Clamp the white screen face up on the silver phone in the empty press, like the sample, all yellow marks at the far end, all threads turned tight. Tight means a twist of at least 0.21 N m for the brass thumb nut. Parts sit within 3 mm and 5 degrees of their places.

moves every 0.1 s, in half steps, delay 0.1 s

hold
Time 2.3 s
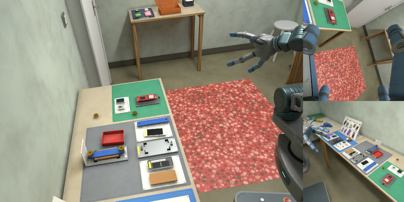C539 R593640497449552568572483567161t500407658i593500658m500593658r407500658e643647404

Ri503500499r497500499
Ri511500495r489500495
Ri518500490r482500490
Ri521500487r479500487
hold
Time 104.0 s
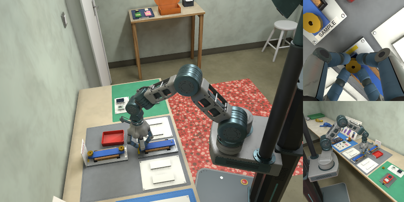C539 R469742462500600500597500524023t500479656i520500656m500521656r479500656e526635444

R500498500500556500500i473499483m499474484r526499485
R500498500498562501500i472499483m499474484r526499485
R499500498498538501500i473499484m499474485r527499485
Rt500518491i476499486m498477486r528498484
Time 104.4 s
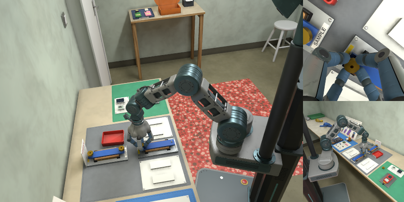C539 R470742462500600499600500494023t500477657i518500655m500519655r477500657e526635444

Ri476498486m498477487r528498484
R497498497i476498486m498477487r528498484
R496496500501500502500t500514494i481499490m498482491r522498489
R494476507501494502500t500505498i493499497m499494497r508499497
R493454523502482504500t500499500i501500500m500501500r499500500
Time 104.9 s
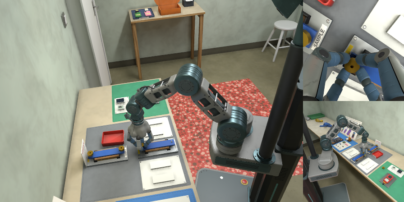C539 R470741462500600500600500492024t500477657i519500656m500520656r477500657e526635444

R485450561503460512500t500497500i503500500m500503500r497500500
R486468598505438517500t500491501i511500501m500509501r493500500
R484486612510424522500t500492500i512500501m500511501r492500500
R483492610517416523500t500494500i510500501m500509501r494500500
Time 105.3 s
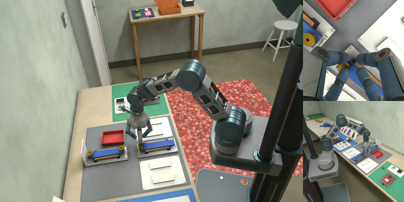C539 R467734474493600501598507519030t500474657i522500656m500523656r474500657e529632448

R484496608521412519500t500497501i506500501m500506501e504510544
R483498606524410509500e492518547
R483500606523410497500i502500501e473526553
R481500605518412486500
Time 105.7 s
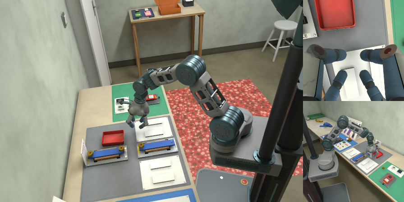C539 R464733497479598505567511574045t500468657i531500657m500531657r468500657e529633458

R479506606512414477500
R477510606506418473500
R480514598500428476500
R484516588498438481500
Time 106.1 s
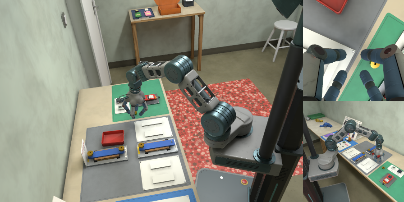C539 R459734521492600503505498600045t500468658i532500657m500532657r468500657e514644479

R487516574497454488500
R490514557498468495500
R494508531499482498500
R498502510
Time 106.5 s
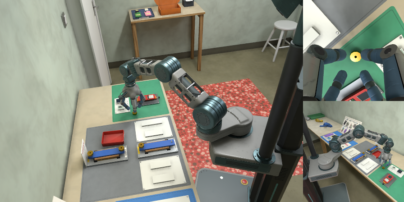C539 R457737536500600499474501597045t500468658i532500657m500532657r468500657e508650490

hold
hold
hold
R500522500
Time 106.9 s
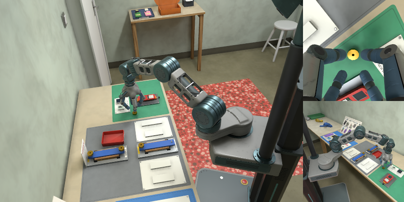C539 R457737536500600499473501596045t500468658i532500657m500532657r468500657e507650490

R502542499e496520502
R502550499e497528499
R499542498e497520499
R499534498
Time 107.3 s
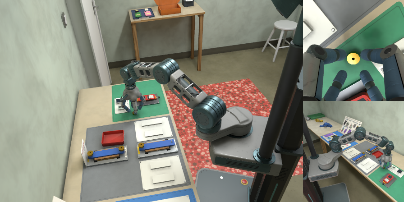C539 R457745536500600499473500596045t500468658i532500657m500532657r468500657e506655491

R500528500
hold
R500504500
R500500500
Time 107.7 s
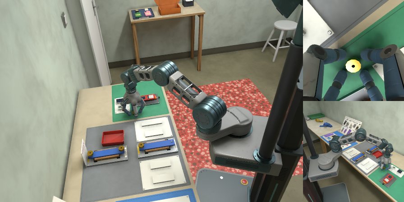C539 R457750536500600499473501596045t500468658i532500657m500532657r468500657e506656491

hold
hold
R500474500
R500450500
R501438502
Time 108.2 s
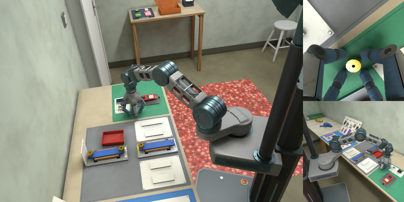C539 R457748536500600500473500596045t500468658i532500657m500532657r468500657e506655491

R501446502
R498466501500500500500
hold
hold
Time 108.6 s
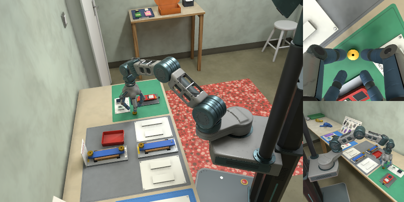C539 R457737536500600500473500596045t500468658i532500657m500532657r468500657e508650490

hold
hold
R500520500
R502542499
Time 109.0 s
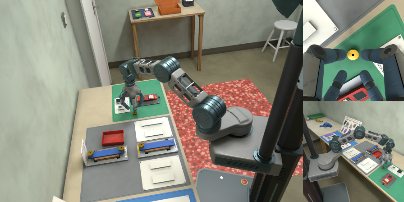C539 R457739536500600500473500596045t500468658i532500657m500532657r468500657e507651490

R502550499
R500542500
R500534500e496520502
R500528500e499520498
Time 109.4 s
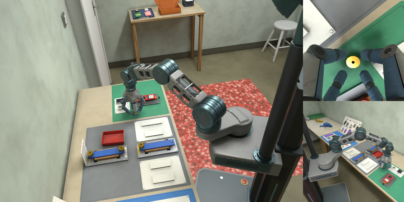C539 R457748536500600500473500596045t500468658i532500657m500532657r468500657e506655491

Re501510497
R500504500
hold
hold
Rt500512500i488500500m500489500r511500500
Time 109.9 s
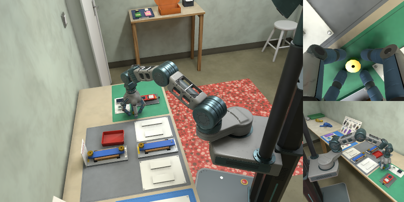C539 R457750536500600500473500596045t500468658i532500657m500532657r468500657e506656491

hold
Rt500506500i489500500m500490500r511500500
Rt500501500i495500500r505500500
Rt500504498i496500498m500496498r503500498
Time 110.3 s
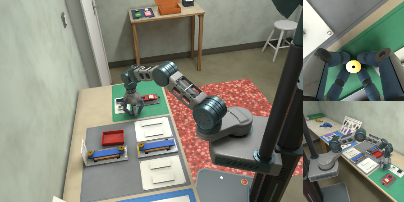C539 R457750536500600500473500596027t500477658i522500658m500523658r478500658e506656491

Rt500509496i489500494m500490494r510500494
Rt500513494i483500490m500483491r517500491
Ri483500491m500483491
hold
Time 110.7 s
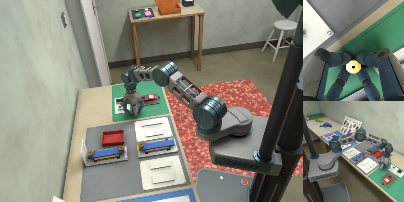C539 R457750536500600500473500596023t500480657i520500657m500521657r479500657e506656491

hold
R503476497500490500500
R509452490501478502500
R524440470505452507500
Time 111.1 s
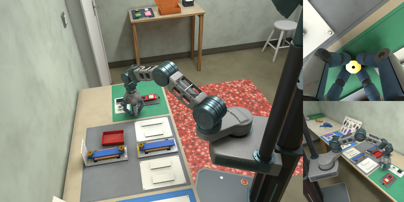C539 R457747535500600500468500595023t500480657i520500657m500521657r479500657e507653489

R540444447509428509500
R547452438512416512500
R546462440515414513500
R544474446516414512500
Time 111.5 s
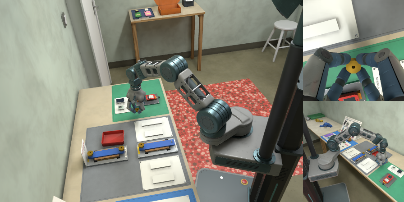C539 R464737526492600504432492573023t500480657i520500657m500521657r479500657e517643479

R544482446520416511500e569464439
R543490444521416508500
R544496446522416506500
R541500449523414503500
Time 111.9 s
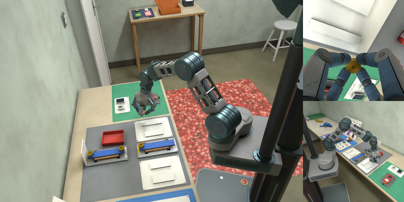C539 R472733515479597509404478518023t500480657i520500657m500521656r479500657e531634466

R541500449524414500500
R540500447523416497500
R538500448521416493500
R538500448519414489500i484501492r516501492
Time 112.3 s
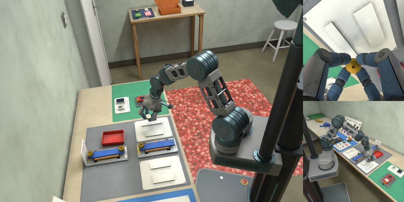C539 R481733504472595510413479455023t500480657i520500657m500521656r479500657e542629457

R538500448518414486500i484501492r516501492e535494469
R538500448517414484500i484501492r516501492
R538500448516414482500i484501492r516501492
R540498447513416479500i484501492m499484492r516501492
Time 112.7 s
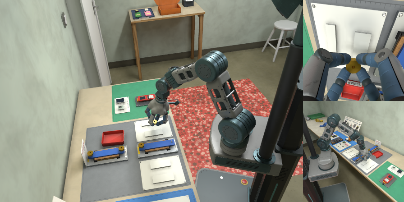C539 R490733491476597506463496407023t500480657i520500657m500521656r479500657e550626450

R539498445509416476500i484502492m499484492r516501492
R540500443506414478500i484502492m499484492r516502492
R544502441504414479500i484502492m499484492r516502492
R549502437502416479500i484502492m499484492r516502492
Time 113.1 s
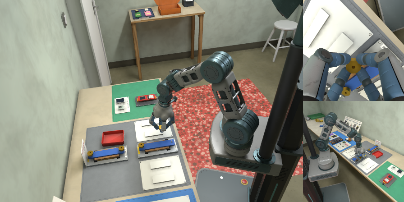C539 R499733480489599501524504403023t500480657i520500657m500521657r479500657e553625444

R546504436503420481500i484502492m499484492r516502492
R535518450501434488500i484502492m499484492r516502492e519504483
R522530471499452494500i485502492m499484492r516502492
R510522489499474498500i485502492m499484492r516502492
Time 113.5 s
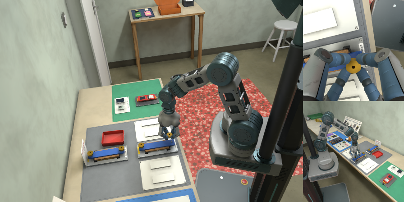C539 R508736468500600500570500428023t500480657i520500657m500521657r479500657e557625441

Ri485502492m499484492r516502492
R500500500i484502492m499484492r516502492
Ri485502492m499484492r516502492
Ri485502492m499484492r516502492
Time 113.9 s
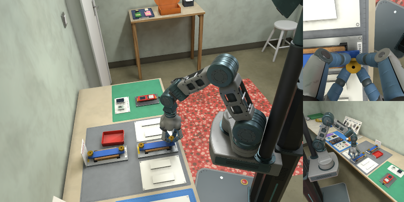C539 R509738467500600500575500434023t500480657i520500657m500521657r479500657e556625441

R498502501i485502492m499484492r516502492
R499506503i485502492m499484492r516502492
R499510503500498500500t500512494i485502492m499484492r516502492
R501510502i485502492m499484492r516502492
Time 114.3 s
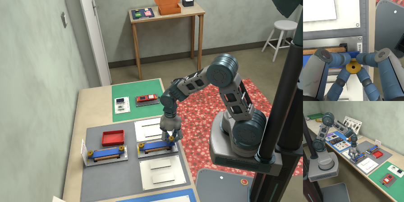C539 R509739467500600500575500434023t500480657i520500657m500521657r479500657e556626441

R500510500i485503493m499484492r516503492
R500510500i485503493m499483492r516503492
R500508500i485503493m499483492r516503492
Rt500511495i485503493m499483492r516503492
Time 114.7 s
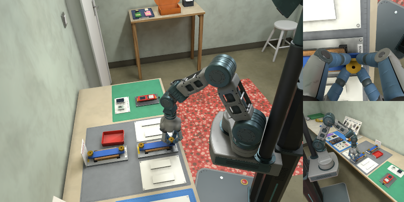C539 R508741467500600500575500434023t500480657i520500657m500521657r479500656e554626442

R501502502i485503493m499483492r516503492
Ri485503493m499483492r516503492
Ri485503493m499483492r516503492
Ri485503493m499483492r516503492
R501502502500502500500i485503493m499483492r516503492
R501502502500506500500i485503493m499483492r516503492
R501502502500512500500i485503493m499483492r516503492
R501502502500524500500i485503493m499483492r516503492
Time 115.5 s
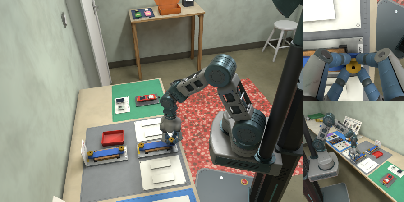C539 R509741467500600500574500433023t500480657i520500657m500521657r479500656e555626442

R501502502500560500500i485503493m499483492r516503492
R501502502500594500500i485503493m499483492r516503492
R501502502500612500500i485503493m499483492r516503492
R499502503500616500500i485503493m499483492r516503492
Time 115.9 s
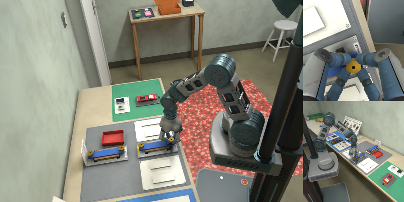C539 R509741467500600500542500409023t500480657i520500657m500521657r479500656e554626442

R499502503500616500500i485503493m499483491r516503492e498502501
R499502503500616500500i485503493m499483492r516503492
R499502503500616500500i485503492m499483491r516503492
R499502503500616500500i485504493m499483492r516503492
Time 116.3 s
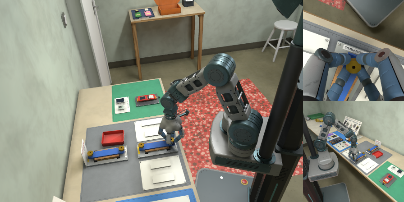C539 R509741467500600500462500407023t500480657i520500657m500521657r479500656e553625441

R499502503500616500500i485504492m499483491r516504492
R499502503500616500500i485504492m499483491r516504492
R499502503500616500500i485504492m499483491r516504492
R499502503500616500500i485504493m499483492r515504493e498500501
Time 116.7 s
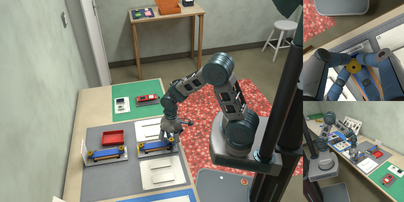C539 R509741467500600500403500475022t500480657i521500657m500521656r479500656e552624441

R499502503500616500500i485504493m499483492r515504493
R499502503500614500500i485504493m499483491r516504492
R500502504500616500500i485504493m499482491r516504492
R500500504500616500500i485504493m499482491r515504493
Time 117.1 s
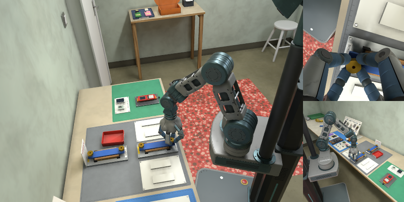C539 R509741467500600500416500554022t500480657i521500657m500521656r479500656e551623441

R500500504501616502500i485504493m499482491r515504493
R500502504501616502500i485504493m499482491r515504493e501502502
R500502504500616500500i485504493m499482491r515504493
R500500504500616500500i485504493m499482491r516504492
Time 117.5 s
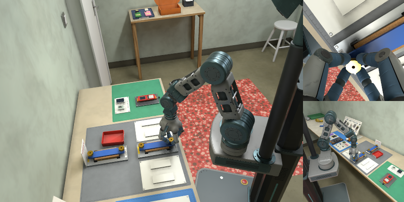C539 R508741467500600500484500599023t500480657i521500657m500521656r479500656e551623442

R500502504500616500500i485504493m499482491r516504493
R502500504501616502500i485504493m499482491r516504492
R502500504500616500500i485504493m499483491r516504492
R502502504500616500500i485504493m499482491r516504492e500500500
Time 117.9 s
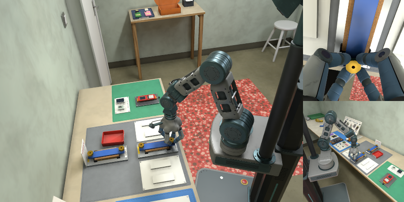C539 R508741467500600500562500579023t500480657i520500657m500521656r479500657e550622442

R501500502500616500500i485504493m499482491r516504492
R501500502500616500500i486504493m499484492r516504492
R501502502500616500500i485504493m499483491r516504492
R501500502500608500500i485504493m499483492r516504492
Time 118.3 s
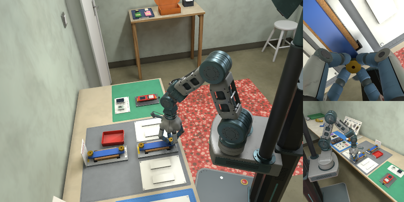C539 R508741467500600500598500518023t500480657i520500657m500521656r479500657e550622442

R501500502500570500500i485504493m499484492r516504492
Ri486504493m499483492r516504492
Ri486504493m499483491r516504492
Ri486504493m499482491r516504492
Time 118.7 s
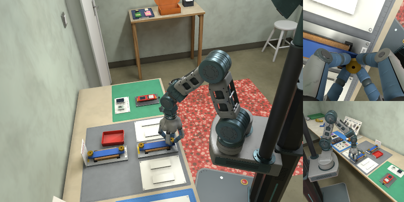C539 R508741467500600500594500467023t500480657i520500657m500521656r479500657e549622442

Ri486504493m499483491r516504492
Rt500506498i493502497m499491496r508502497
Rt500501500i500500501m500501500r501500500
R501500502500496500500t500498500i502500500m500502500r498500500
R501502502500492500500t500496500i504500500m500504500r496500500
R501502502500466500500
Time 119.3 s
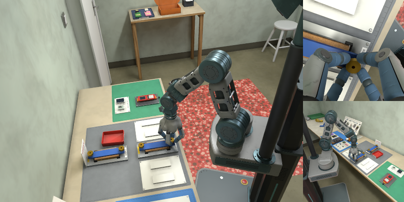C539 R509741467500600500595500469027t500478657i522500657m500523657r477500657e549622442

R500500500500426500500e504508500
R500500500500396500500m500500499
R502500499500386500500m500499500
R498500501500386500500t500499500i501500500m500500501
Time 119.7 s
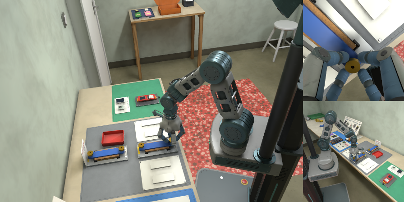C539 R509741467500600500597500524032t500475657i525500657m500525656r474500657e550622442

R498500501500386500500m500501501
R500500500501384502500t500498500i502500500r499500500
R500500500501384502500m500501500
R500500500500386500500m500501500e508508499
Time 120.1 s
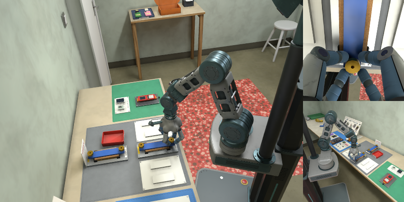C539 R508741467499600500538500593034t500473657i527500657m500526657r474500657e550622442

R500500500500386500500m500501500r499500500
R502500499500386500500m500501500
R498500501502386499500
R500500500502384499500
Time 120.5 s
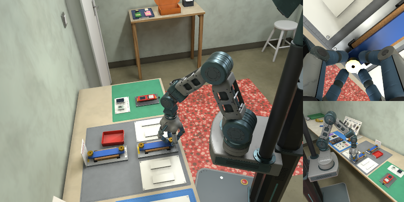C539 R508741467500600500458500591035t500473657i527500657m500527657r473500657e551623442

R500500500500384500500
R501500502500386500500
R501500502500386500500
R500500500500384500500e508506499
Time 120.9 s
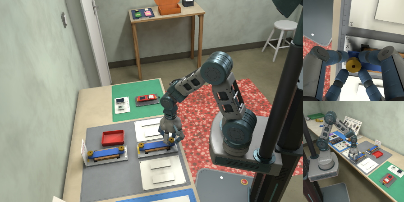C539 R508741468499600500404500529036t500473657i527500657m500527657r473500657e551623442

R500500500500384500500
R500500500502386499500
R500498500502386499500
R499500498500386500500
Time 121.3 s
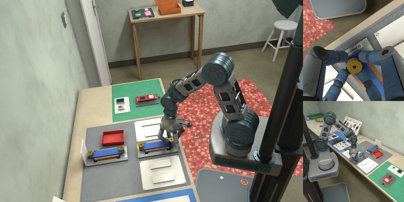C539 R509741467500600500414500448036t500473657i527500657m500527657r473500657e552624442

R500500500500386500500
R500500500500384500500e509508500
R500500500500384500500
R502500499500386500500
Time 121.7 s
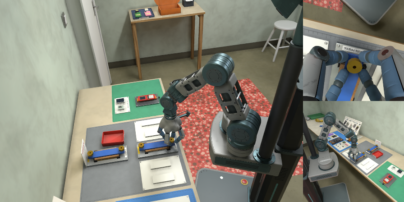C539 R508741467500600499471499404036t500473657i527500657m500527657r473500657e553625442

R498500501503386501500
R498500501503386501500
R501498502500386500500
R501500502500410500500e507506501
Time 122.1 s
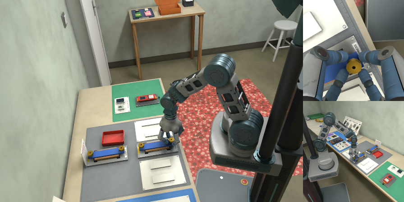C539 R508741467500600500551500414036t500473657i527500657m500527657r473500657e554626442

R500500500500454500500
hold
hold
R500502500500500500500
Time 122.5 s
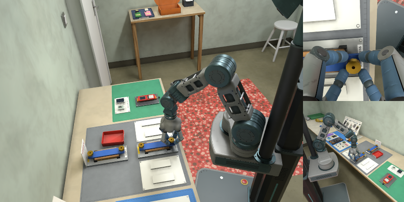C539 R508741467500600500575500433036t500473657i527500657m500527657r473500657e554626442

hold
hold
R500498500500502500500t500505500i496500500m500496500r504500500
R500498500500506500500
R500500500500512500500t500505500i496500500m500496500r504500500
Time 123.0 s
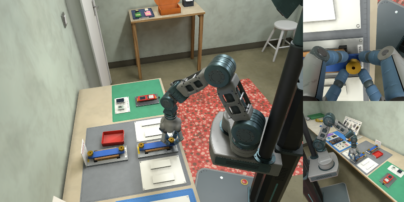C539 R509741467500600500574500433034t500474657i526500657m500527657r473500657e554626442

R500500500500524500500t500504500i496500500m500495500r505500500
R500500500500560500500t500502499i498500499m500497499r503500499
R501500502500594500500t500505497i493500496m500491496r508500496
R501502502500610500500t500509495i487500493m500485492r514500493
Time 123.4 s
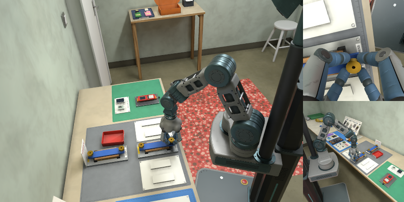C539 R509741467500600500558500418027t500478658i523500657m500524658r476500658e554626441

R498500501500614500500t500511494i484500492m500482491r517500491
R498498501500614500500e498500501
R498498501500614500500
R498498501500614500500t500510496
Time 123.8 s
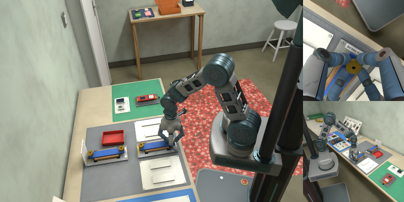C539 R509741467500600500481500402025t500479656i521500656m500523657r478500656e553625442

R498498501500614500500
R499498503500614500500
R499498503501614502500
R497498503501614502500e502500499
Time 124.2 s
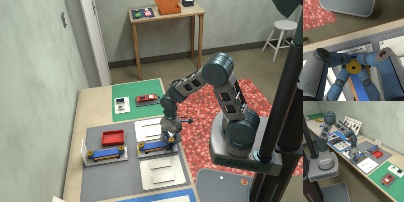C539 R509741467500600500410500457025t500479656i521500656m500523657r478500656e551624442

R497498503500614500500
R497498503498614501500
R497498503500614500500
R500498504501614502500
